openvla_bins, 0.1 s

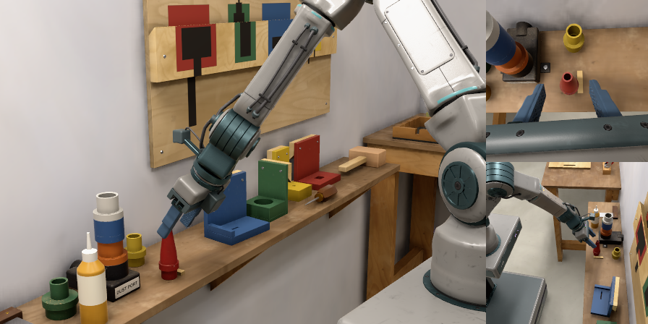R -123 115 1183, -49 72 49, 51 -22 83, 59. Camera 512, -1 -97 -25

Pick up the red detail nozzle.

125 136 132 128 128 128 138
